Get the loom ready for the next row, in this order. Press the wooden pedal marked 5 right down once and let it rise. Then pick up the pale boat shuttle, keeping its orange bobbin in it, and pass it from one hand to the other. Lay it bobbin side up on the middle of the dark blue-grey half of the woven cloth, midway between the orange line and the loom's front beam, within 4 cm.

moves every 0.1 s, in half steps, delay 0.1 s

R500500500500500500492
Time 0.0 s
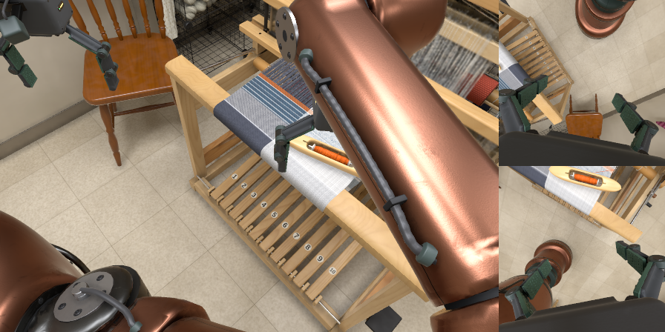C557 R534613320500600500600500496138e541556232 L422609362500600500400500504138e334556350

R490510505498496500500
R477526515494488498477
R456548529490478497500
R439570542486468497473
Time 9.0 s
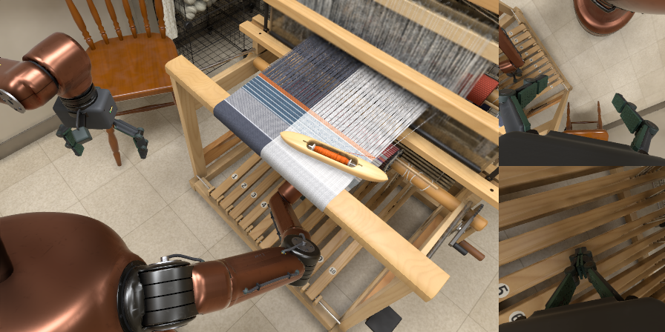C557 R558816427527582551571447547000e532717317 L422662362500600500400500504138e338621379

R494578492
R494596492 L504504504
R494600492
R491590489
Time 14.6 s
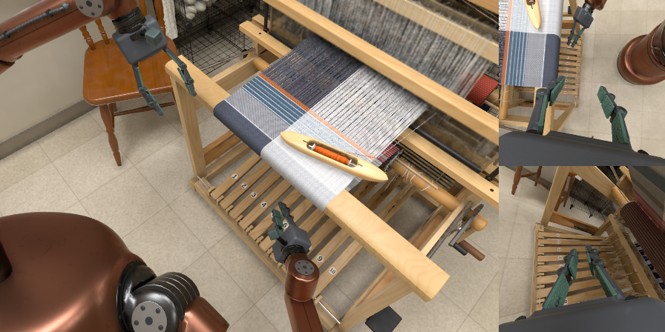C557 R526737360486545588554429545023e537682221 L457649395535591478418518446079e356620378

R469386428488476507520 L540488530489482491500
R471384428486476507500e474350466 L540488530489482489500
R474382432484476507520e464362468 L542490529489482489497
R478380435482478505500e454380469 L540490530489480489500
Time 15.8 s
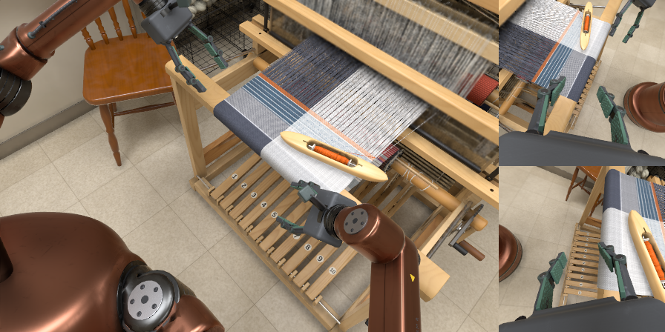C557 R529678339464576554540459582076e533633215 L478644410558577475443516419076e372623376

R584418563459512487500e583474645 L540488528489482489500
R590426566459514485500e576480660 L540488528487482489500
R596436568459516483500e567492670 L540490528487482489500
R603450570461518480500e557506679 L536490526489482491500
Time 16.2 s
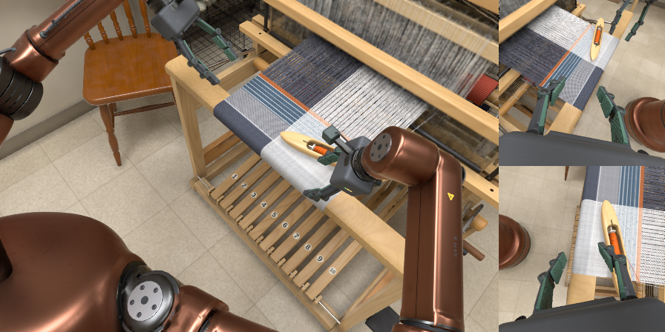C557 R544664350474589537543476587076e547628239 L485642415565572476453514413076e379623373

R598462566465518480500e543512672 L531492522492484493500
R579474553471516484500e525508637 L525490518494488492500
R554482535479512487500e512504597 L519492511496492494500
R527490518
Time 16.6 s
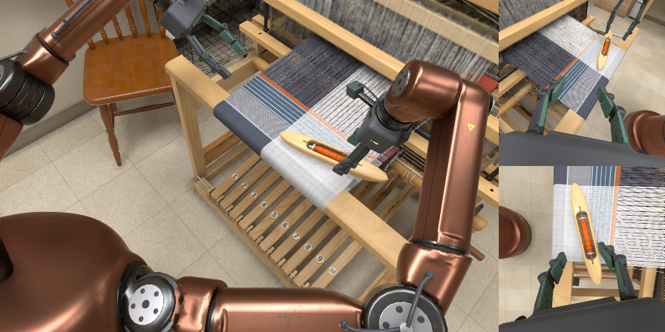C557 R560658360485597520549490586076e555630267 L490641419571567478461511408076e386622370

hold
hold
hold
hold
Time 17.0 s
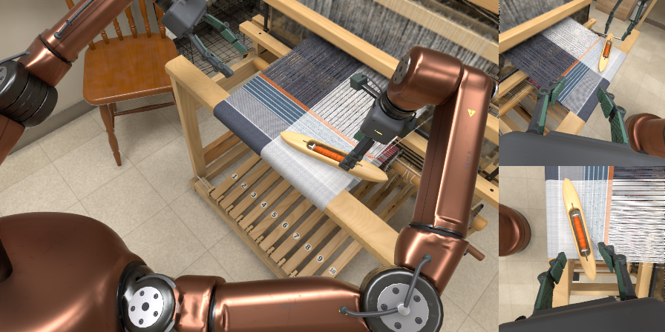C557 R562657362488598517551491586076e555630273 L491640419572566478462511408076e388622368

hold
hold
R498496498 L498496498
hold
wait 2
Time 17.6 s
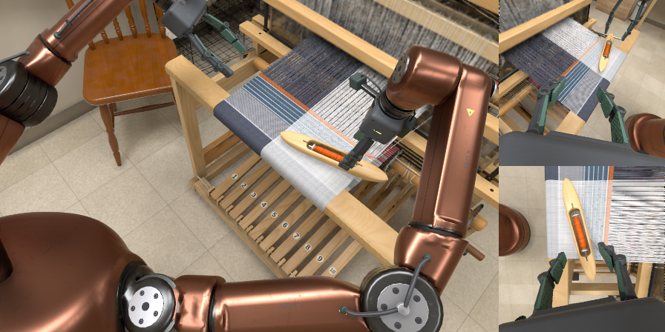C557 R562657362488598517551491586076e555630273 L491640419572566478462511408076e388622368

hold
R496514504500500498497
R495532508500498496500e504516498
R493552514502498496494e506524496
R493560516502498496494e506526494
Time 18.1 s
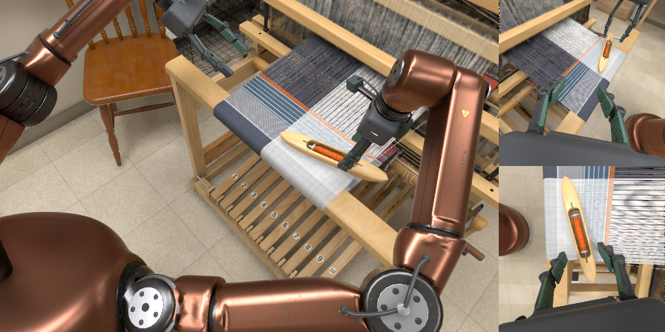C557 R561660363490598517550490586072e555630273 L491640419572566478462511408076e388622368

R493558514e503518492
R495548510e501510492 L498498498
R494534506e502506494
R496524504
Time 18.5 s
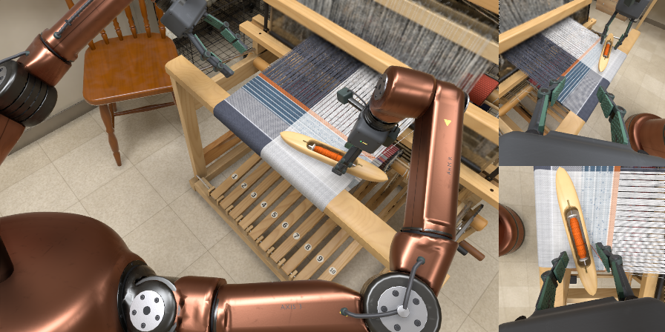C557 R560670365491598518550489586067e556634272 L491640419572566479462511408076e388622368

R496514502
hold
hold
R500498500502500500460
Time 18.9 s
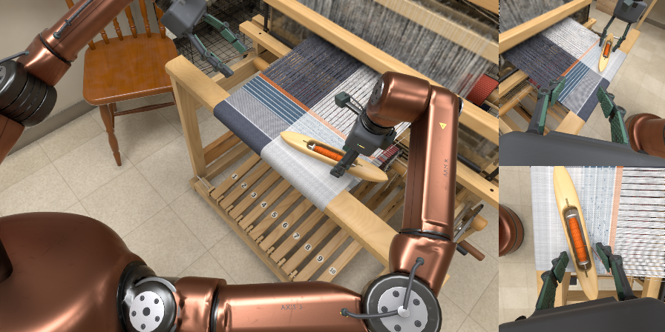C557 R560672366491598518550489586067e556634272 L491640420572566478462511408076e388622368

R500496500502500500460
R498498500500500500460
R498498498500500498460
R498498498500500498460
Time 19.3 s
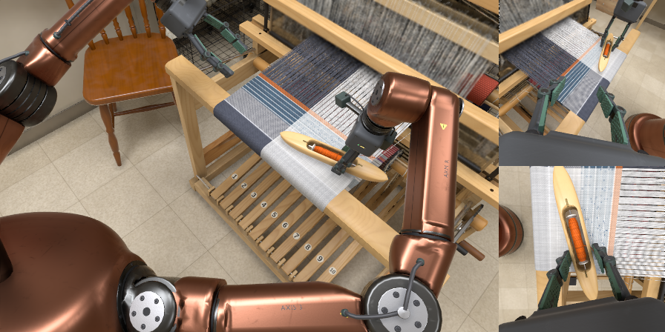C557 R560672366491598518550489586046e556634272 L491640419572566478462511408076e388622369

R500498498500500500460
R500498500500500500490
R500498500500500500490
R498498500500500500490
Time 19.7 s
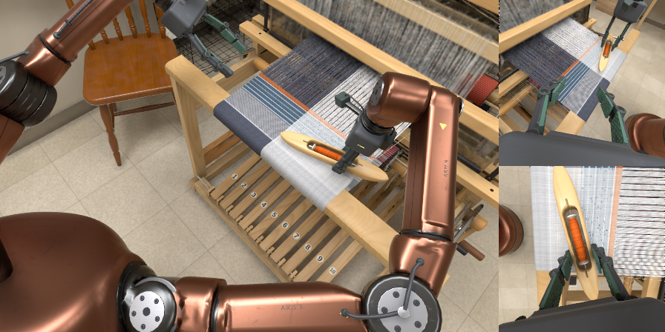C557 R560672366491598518550489586043e556634272 L491640419572566478462511408076e388622369

hold
hold
hold
hold
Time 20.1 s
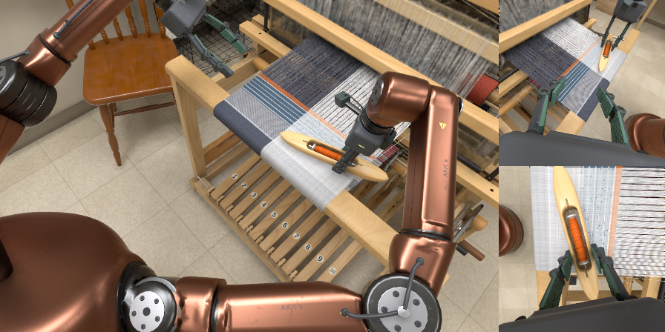C557 R560672366491598518550489586043e556634272 L491640419572566478462511408076e388622368

R498480498
R498458500
R494430504
R487414513
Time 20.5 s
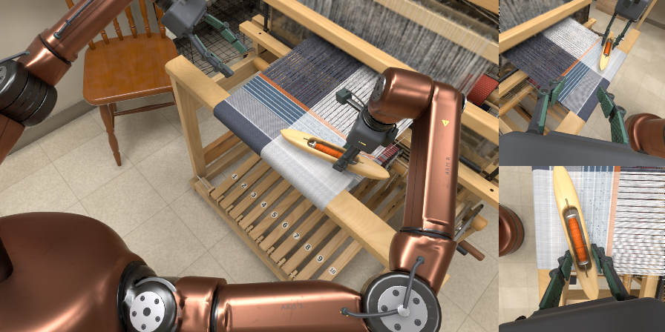C557 R560668366491598518550489586043e556634273 L491640419572566478462511408076e388622369

R466420534500498498500
R444434558500494498500
R425458577500492498500
R415474587500492500500
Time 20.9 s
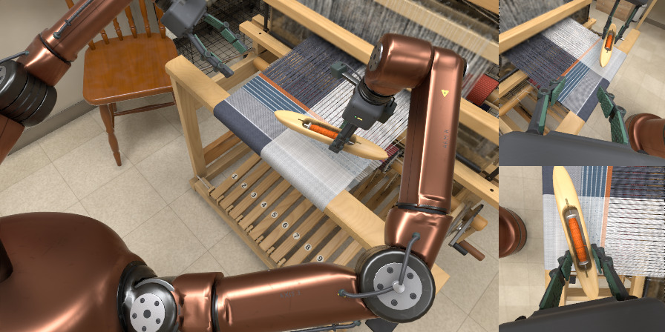C557 R554656372491598518548489587043e556632282 L491640419572566478462511408076e388622368

R410484594500492500500
R406492596500490500500
R404496598500490498500
R406498596500490500500
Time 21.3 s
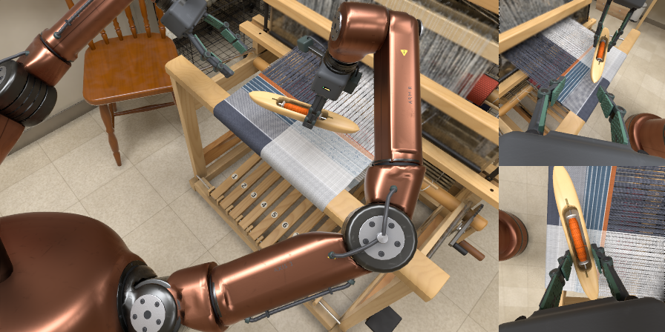C557 R539654388491598516543490590043e552627298 L491640419572566478462511408076e388622368

R413496590502492500500
R423496579502492500500
R438498564502494500500
R451498549
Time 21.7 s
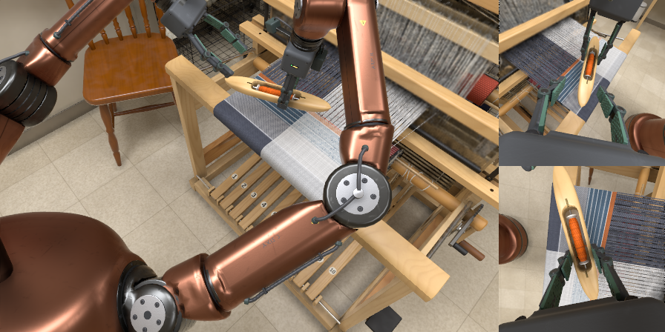C557 R524654403490598515539490592043e545623313 L491640420572566478462511408076e388622369

R470498528
R487498513502498500500
hold
hold
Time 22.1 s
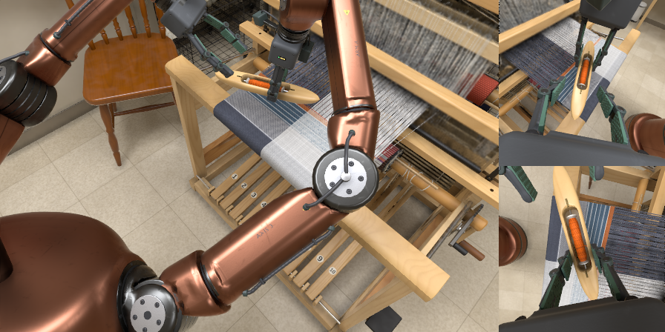C557 R519654408490598516537489592043e541622319 L491640420572566478462511408076e388622369

R498498498
hold
hold
hold
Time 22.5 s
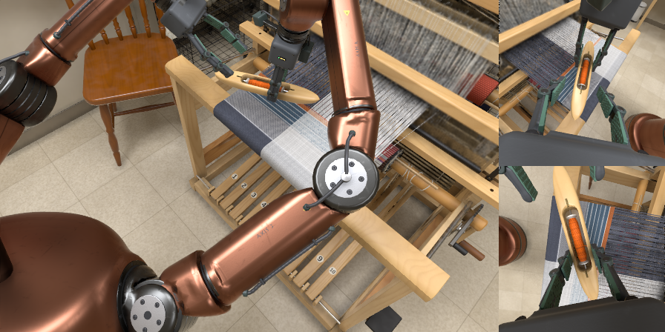C557 R519654408490598516537489592043e541622319 L491640420572566478462511408076e388622369

hold
R498496498
hold
hold
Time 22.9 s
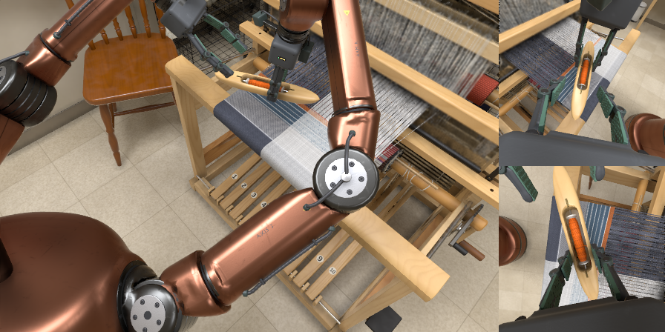C557 R519654408490598516537489592043e541622319 L491640420572566478462511408076e388622369

L506510496
L513522491500500500496
R500498498 L523538487
L529546484500498500493
